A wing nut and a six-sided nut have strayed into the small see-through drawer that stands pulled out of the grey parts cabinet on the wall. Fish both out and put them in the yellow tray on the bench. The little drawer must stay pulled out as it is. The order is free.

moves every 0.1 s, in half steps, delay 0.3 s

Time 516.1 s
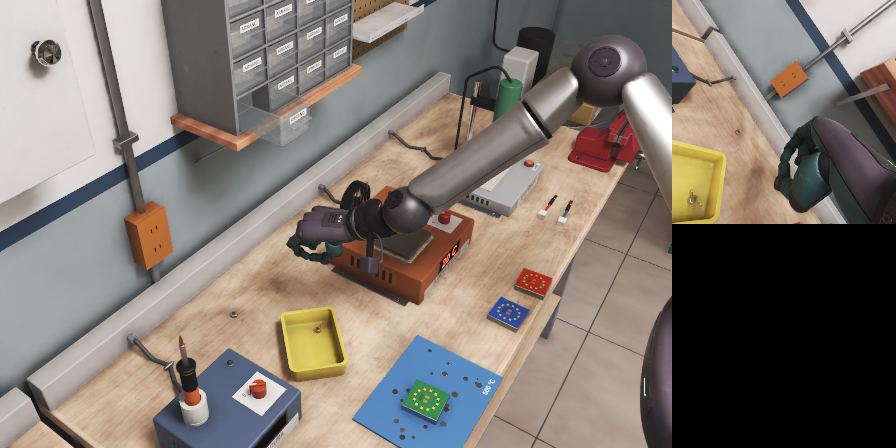C538 R485688469475593528406469517000t517539606i519551608m506544569r490541561l479540555e592589459

R502556501e498560499
R503554499e498558499
R503548499e499552497
R503540499i501498499e501544494
R503528499e500532496
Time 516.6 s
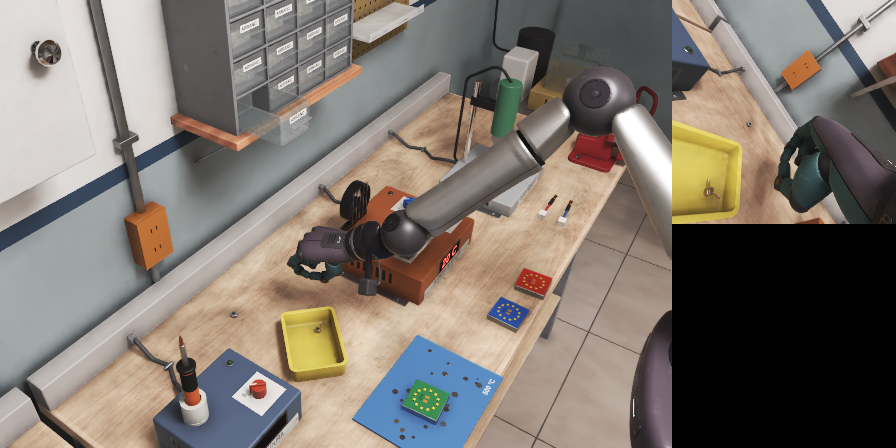C538 R485700469475593528406469517000t517540606i519551608m506544569r490541561l479540555e592601459

hold
Ri500498499
R500502500
hold
hold
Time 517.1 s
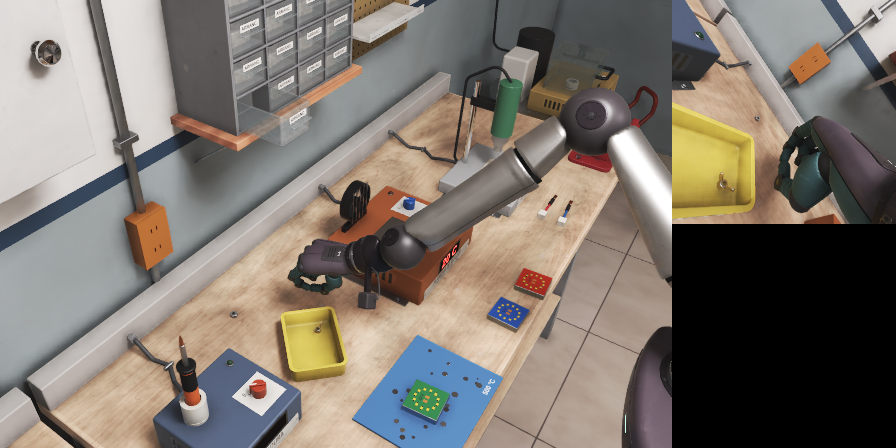C538 R485706469475593528406469517000t517540606i520551607m506544569r490541561l479540555e592609458

hold
R491500500498496499500
R478500499497492496500t501500500i500501500m500500501r500500501
R462502499496484495500t501495501i499507500m500500502r500499503l500500502
R448504499495476493500t500491501i498512500m500500502r500499505
R434508500491470491500t499491502i498511500m500500502r500499503
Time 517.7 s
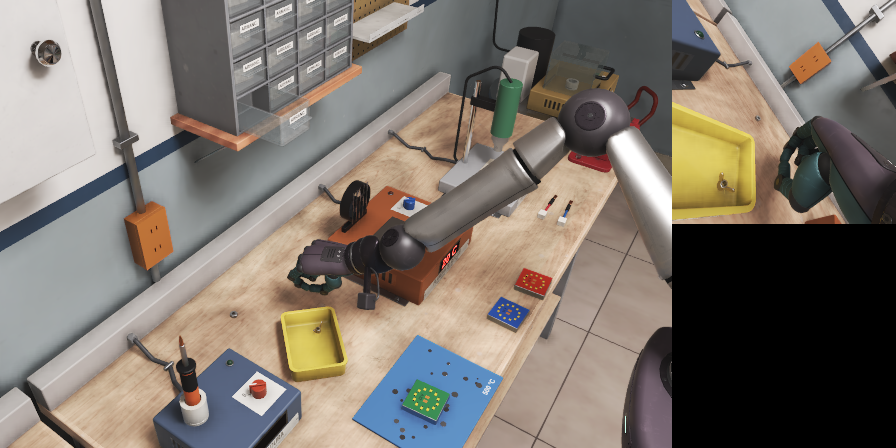C538 R485706469475593528406470517000t517539606i520551607m506544569r490541561l479540555e592609458

R420512499489466487500t500495501m500500502r500500502l500500502
R411514499488468484500t500498499m500500502r500500501
R408518497489474483500m500500502
R410522498488486480500l501499501
R415526497488498480500m500500502
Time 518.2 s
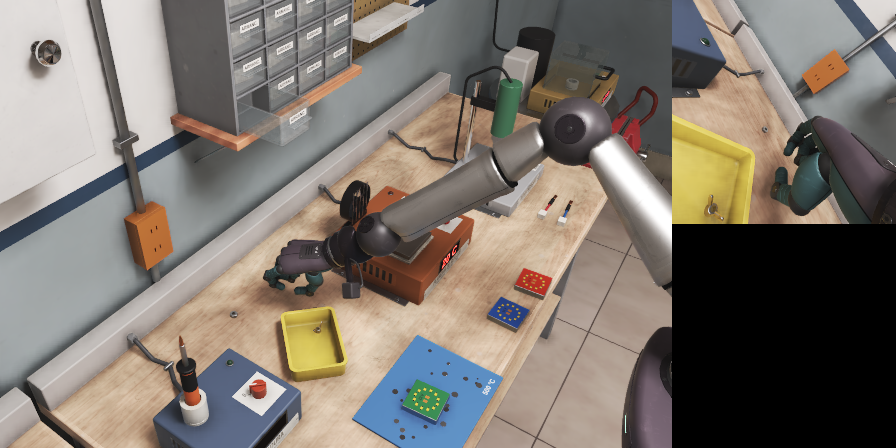C538 R474708470477595519403476503009t517530607i518564608m506544571r490540565l478540558e582610452

R422532496488512480500
R432536495489522483500
R446538495492526486500
R459538496492528489500
R472534496495524493500
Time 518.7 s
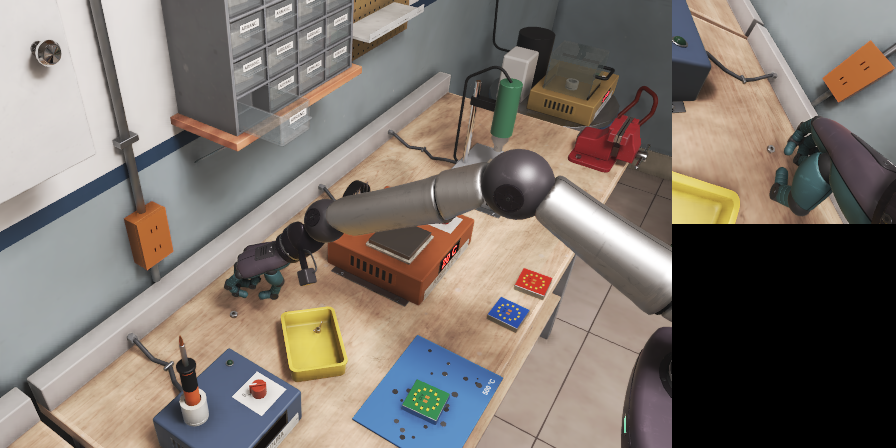C538 R457714470488599509401488497009t518530606i518565608m507544574r490540566l479539559e560624434

R483528498496518495500
hold
R498508499
hold
hold
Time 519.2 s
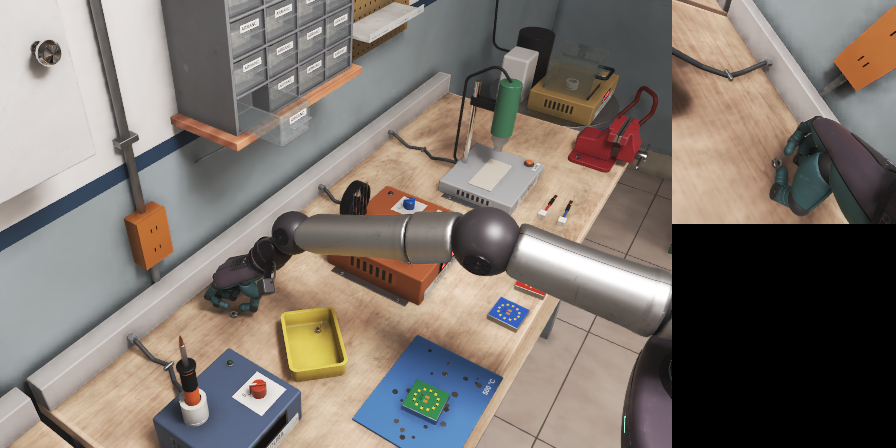C538 R449721469497600504401497514009t518530606i518565608m507544575r490540566l479539559e552641427

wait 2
R504502502500502500500
R504508502
R504512502
R504512502
R504512502
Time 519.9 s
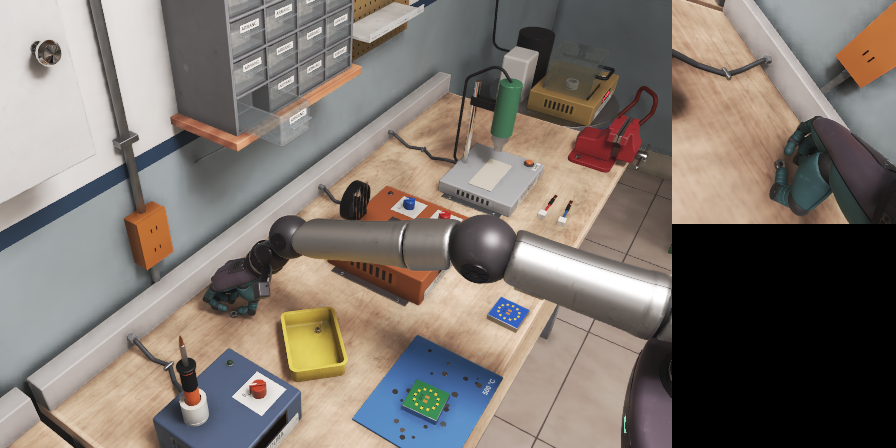C538 R448723469498600504401497516009t518530606i518565608m507544575r490540566l479539559e551643426

R504510502
R502508501
R502506501
R503510499t500500501
R503498499i500500501
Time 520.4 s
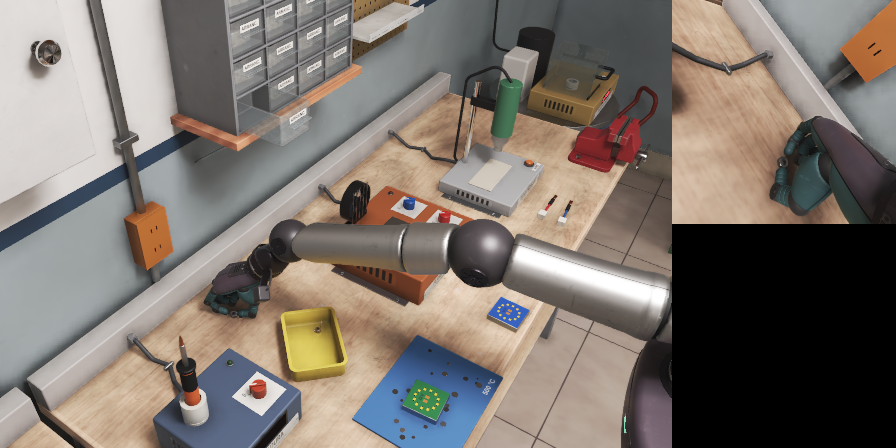C538 R448725469498600504401497516009t518530606i518565607m507544575r490540566l479539559e551646427

R504498500
hold
hold
hold
hold
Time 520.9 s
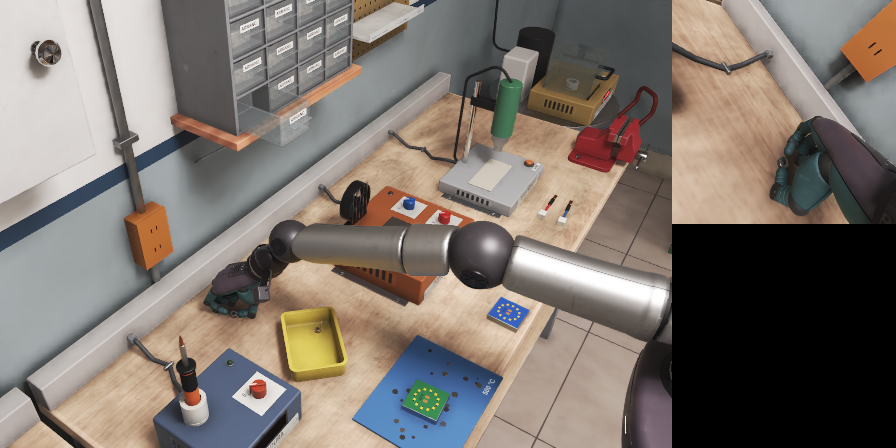C538 R448725469498600504401497517009t518530606i518564608m507544575r490540566l479539559e551647427

R504500497
R505500496t500504500i500495500
hold
Rt500504500i501495500
Ri501495500
Rt500498500i500499500
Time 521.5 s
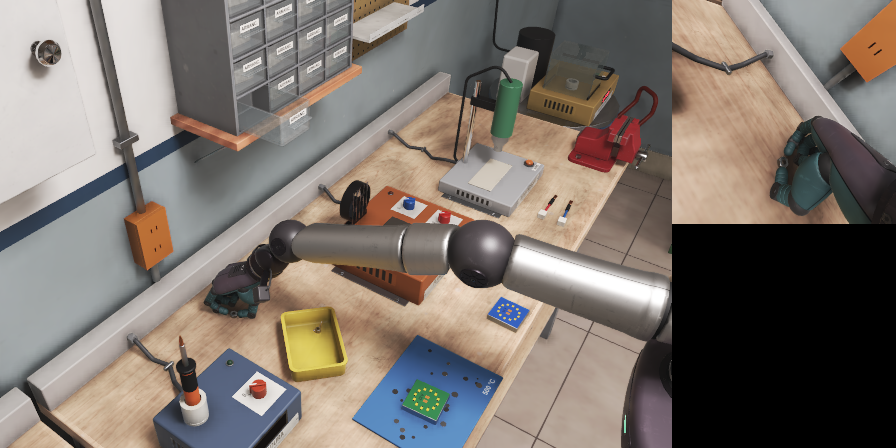C538 R448725469498600504401497516008t517531606i518563608m507544575r490540566l479539559e551646427

Rt500500498i500498498m500500498r500500498l500500499
Rt501502498i500498498m500500497r500500497l500500497
Rt501504499i501497499m500500497r500500497
Rm500500497r500500497l501500497
Rm500500497r500500497
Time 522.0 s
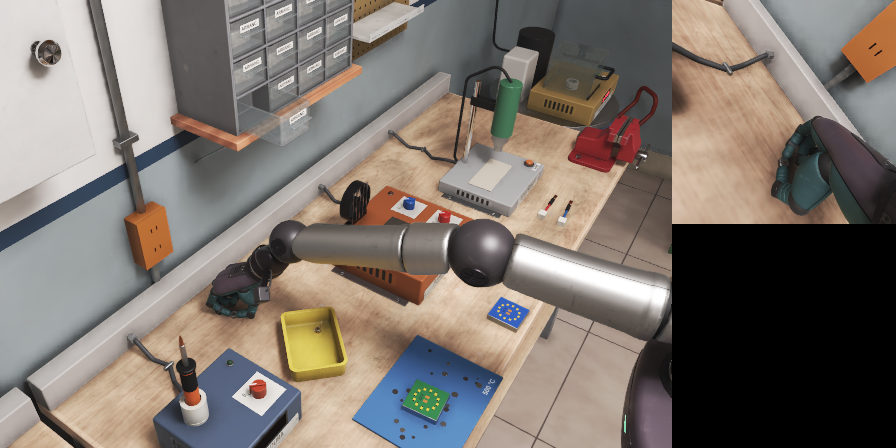C538 R448725469498600504401497516004t517533606i518558607m507544574r490540566l479539559e551645426

Ri500496499m500500497r500500497l501501498
Rt500503499m500500497r500500497l500500498
hold
Rm500500497r500501498l500501498
R503492499
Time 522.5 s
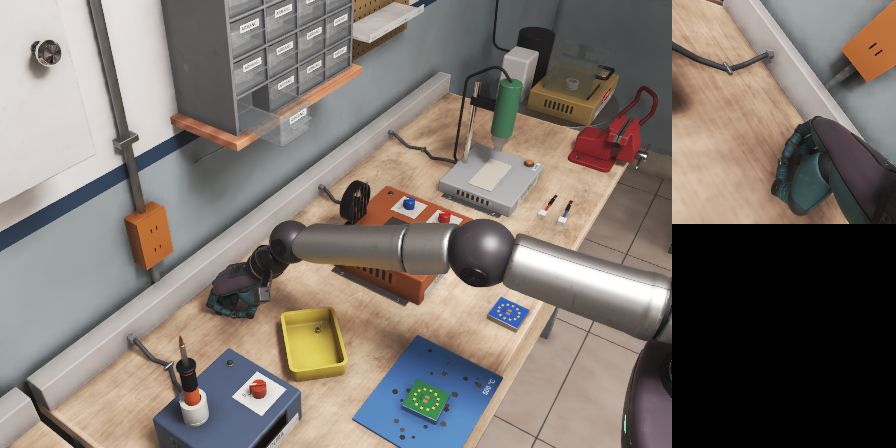C538 R448725469498600504401497516002t518534606i519558607m507544569r490540561l479540555e551645426

R503486499
R503478499r499501499
R503474499501502503500
R504472500501502510500
R508470498503504520500
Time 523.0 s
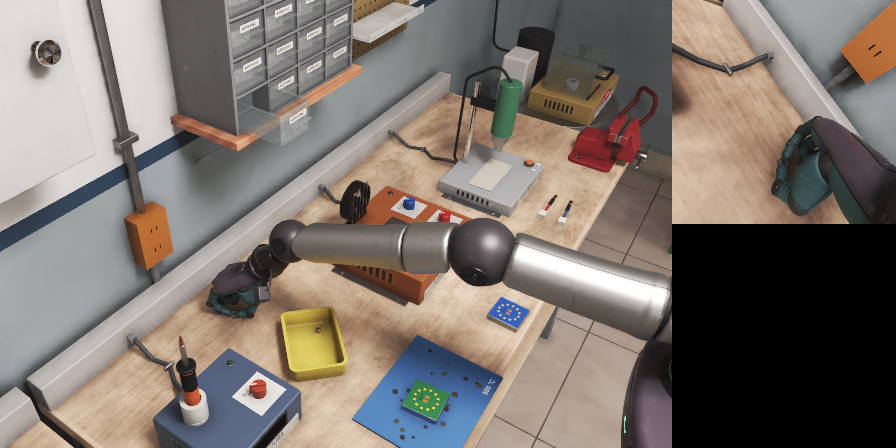C538 R448724469498600504401497516002t518534606i518558608m507544565r490541558l479541552e551645426

R516464495505508528500
R526456489508512532500
R541450479508518532500
R555448471510522528500
R569448463510526524500
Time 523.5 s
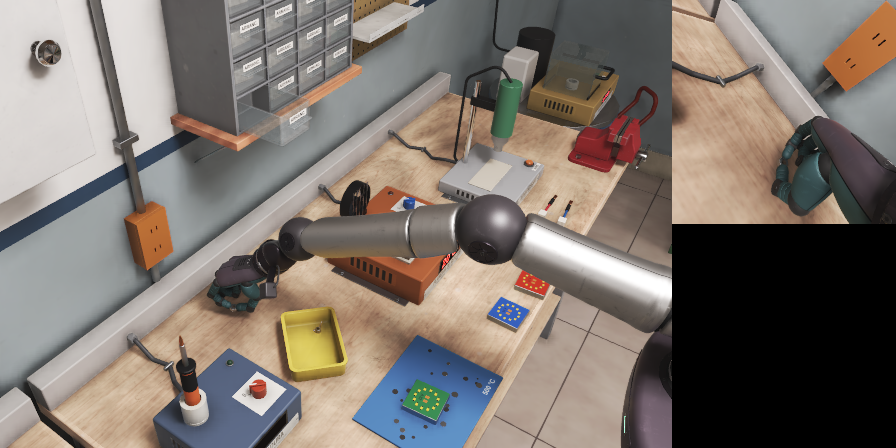C538 R449719469487599506403486519002t518534606i518558608m507544565r490541558l479541552e553634426

R579454457509528516500
R585462453508530511500
R588472453506532506500
R588484453504534500500e519436453
R589494455502534496500e512446445
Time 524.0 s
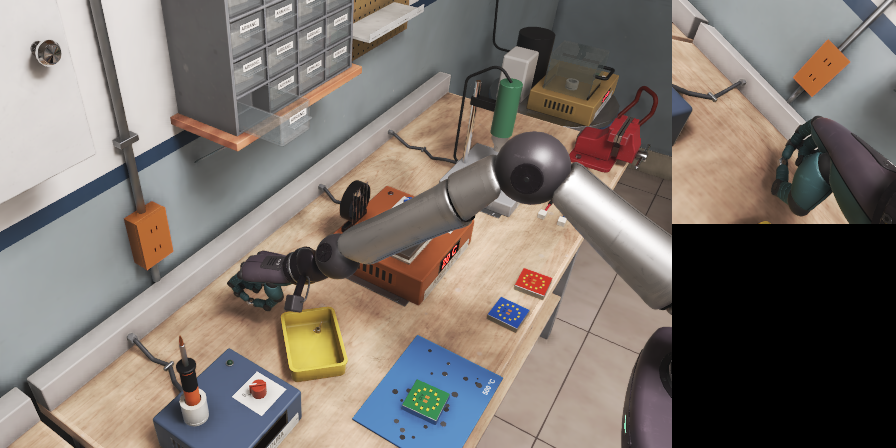C538 R459709463472595516411468533002t518534606i518558608m507544565r490541558l479541552e564613433

R589508458499534493500e505458446
R586520461499534490500
R576532466497530489500
R561542472497526489500
R545548481495522488500
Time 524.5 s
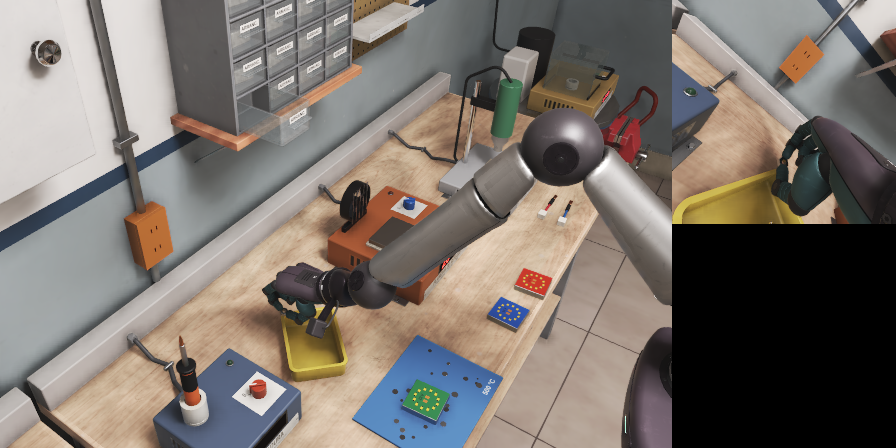C538 R476707453477594523420468551002t518534606i518558608m507544565r490541558l479541552e569600426

R530548487494516490500
R517544494495510493500
R509538496
R504532500
R503526499
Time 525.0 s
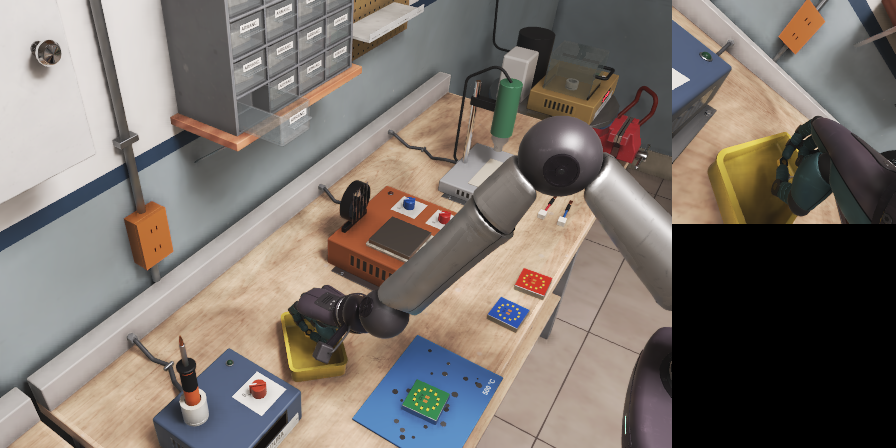C538 R486716449487596523428475564002t518534606i518558608m507544565r490541558l479541552e566600420

R502522501
R502518501i501497498r500501500
R502512501t500501500i500499500
Rt500499500i500501500r500499500
Rt500496501i499503500r500499500
